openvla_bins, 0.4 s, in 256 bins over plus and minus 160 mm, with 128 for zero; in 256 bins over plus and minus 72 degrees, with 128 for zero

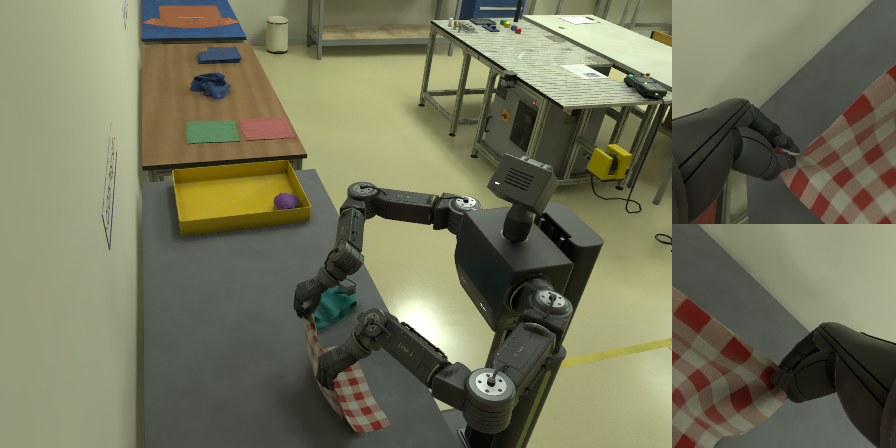R -84 247 1521, -14 83 54, -95 4 -31, 0, tips 15 39 101, 14 50 104, 4 40 104, -10 41 102, -24 42 92. L -20 373 1340, -15 83 54, 95 -4 32, 0, tips 10 -34 103, 19 -41 105, 1 -44 106, -10 -39 102, -23 -40 92. Base. Camera 1236, 6 -83 -56

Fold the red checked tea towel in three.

128 128 127 128 128 128 0 128 128 128 128 128 128 128 128 128 128 128 128 128 128 128 128 129 127 128 128 128 0 128 128 128 128 128 128 128 128 128 128 128 128 128 128 128 128 125 128
